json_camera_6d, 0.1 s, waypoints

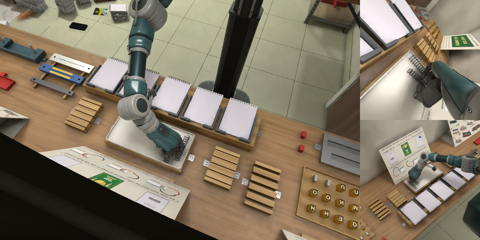R -41 105 825, -6 65 76, 96 25 -14, 4, tips 18 34 106, 18 64 107, 7 43 68, -10 41 61, -21 40 55. Base. Camera 817, 1 -49 -87
{"arm": {"position": [-0.041, 0.105, 0.825], "rotation": [0.277, -0.721, 0.635, 0.959, 0.248, -0.137], "gripper": 0.004, "thumb": [0.018, 0.034, 0.106], "index": [0.018, 0.064, 0.107], "middle": [0.007, 0.043, 0.068], "ring": [-0.010, 0.041, 0.061], "little": [-0.021, 0.040, 0.055]}, "base": [0.000, 0.000, 0.000]}

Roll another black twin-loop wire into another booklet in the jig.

{"arm": {"position": [-0.041, 0.106, 0.827], "rotation": [0.287, -0.711, 0.641, 0.955, 0.262, -0.137], "gripper": 0.005, "thumb": [0.017, 0.034, 0.106], "index": [0.018, 0.064, 0.107], "middle": [0.007, 0.043, 0.070], "ring": [-0.010, 0.041, 0.061], "little": [-0.021, 0.040, 0.054]}, "base": [0.000, 0.000, 0.001]}
